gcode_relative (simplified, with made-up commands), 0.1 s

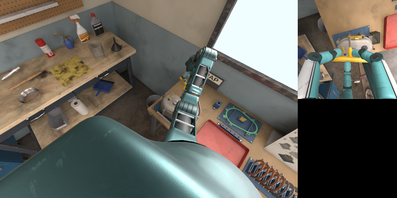R 606 237 316, 0 1 -100, -70 -72 -1, 30, tips 0 -25 153, 18 10 152, -20 12 153. Base. Camera 77 49 900, 36 37 -86, 72 -69 0

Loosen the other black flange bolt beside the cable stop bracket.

G91 G1 X-1.5 Y-2.8 Z0.6 A0.0 B-0.1 C-0.5 S41.9
M100 (thumb) 0.0 1.3 0.0
